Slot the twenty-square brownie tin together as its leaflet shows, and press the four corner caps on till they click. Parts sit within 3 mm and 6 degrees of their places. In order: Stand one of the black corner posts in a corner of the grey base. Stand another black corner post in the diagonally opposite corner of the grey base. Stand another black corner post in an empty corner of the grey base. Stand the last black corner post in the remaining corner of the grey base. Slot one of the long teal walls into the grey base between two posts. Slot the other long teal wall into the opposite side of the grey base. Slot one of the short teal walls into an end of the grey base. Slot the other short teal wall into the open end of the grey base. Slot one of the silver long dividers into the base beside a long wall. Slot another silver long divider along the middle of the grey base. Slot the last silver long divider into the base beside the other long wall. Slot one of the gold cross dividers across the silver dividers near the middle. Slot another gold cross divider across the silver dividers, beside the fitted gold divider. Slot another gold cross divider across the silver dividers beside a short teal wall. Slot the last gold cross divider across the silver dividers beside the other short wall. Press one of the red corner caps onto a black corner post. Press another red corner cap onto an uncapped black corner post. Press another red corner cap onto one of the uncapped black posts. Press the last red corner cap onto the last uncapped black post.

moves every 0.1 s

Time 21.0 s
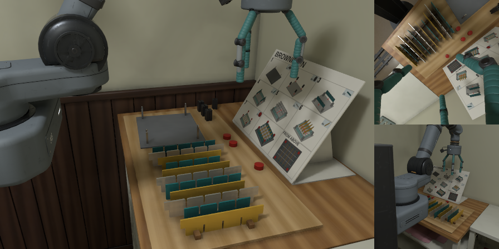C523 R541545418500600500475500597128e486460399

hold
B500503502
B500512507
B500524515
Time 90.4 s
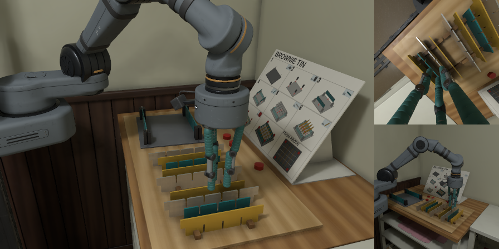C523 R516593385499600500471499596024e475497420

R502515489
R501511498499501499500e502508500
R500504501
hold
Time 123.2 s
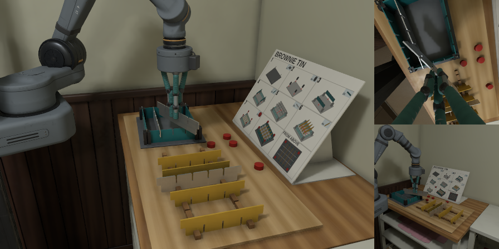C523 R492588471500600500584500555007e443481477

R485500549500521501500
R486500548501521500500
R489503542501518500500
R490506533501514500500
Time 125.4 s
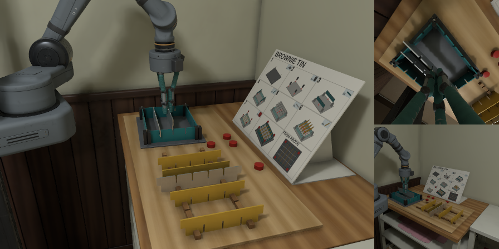C523 R484595496500600501598500520007e439484488

R500504500
R500510500
R500515500
R500517500
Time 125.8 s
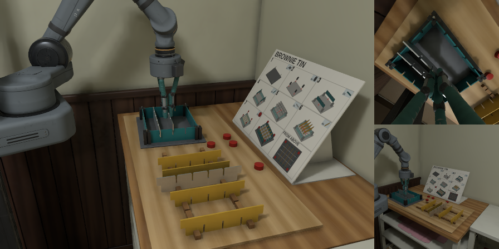C523 R484600496500600501598500520007e441486489

R500515500
R500512500
R500506500
hold
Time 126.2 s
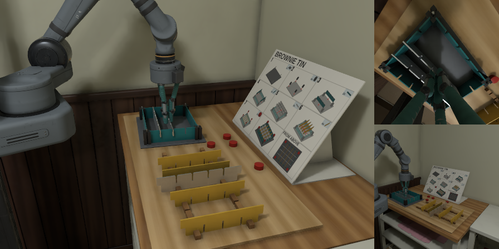C523 R484604496500600501598500520007e443488489

hold
R500501500500500500514
hold
hold
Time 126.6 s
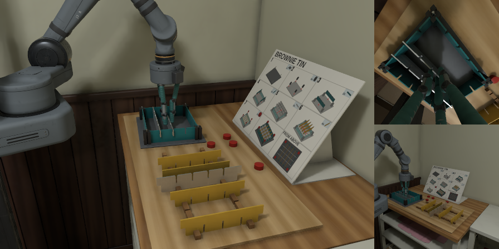C523 R484604496500600501598500520016e443488489

hold
hold
hold
R500496500
R500490500
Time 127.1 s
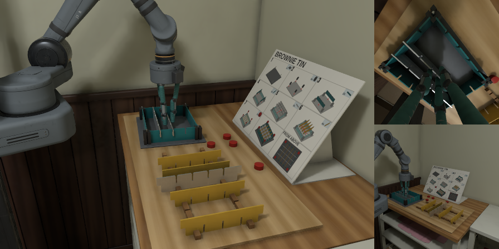C523 R484604496500600501598500520021e443487489

R500481499500501500500
R501471497500502500500
R504472488500506500503
R508482473500514501500
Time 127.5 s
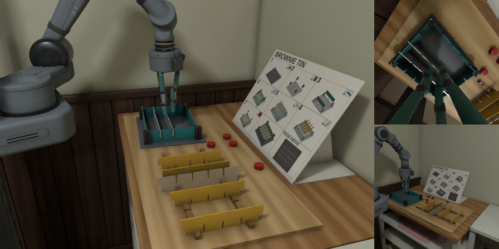C523 R485593494501600501599499515022e438483487

R512493461500521501500
R515498453500524501500
R515500450500526501500
R515500449500526500500
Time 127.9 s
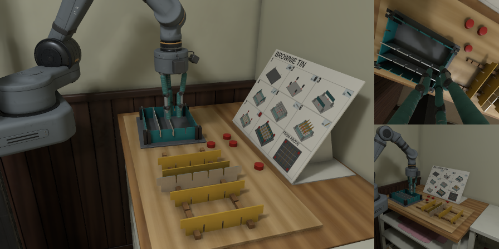C523 R490591478500600501599500485024e443482478

R515500449499526500500e515505477
R515500449499527500500e515509477
R515500449499526500500e515508476
R515500450499526500500
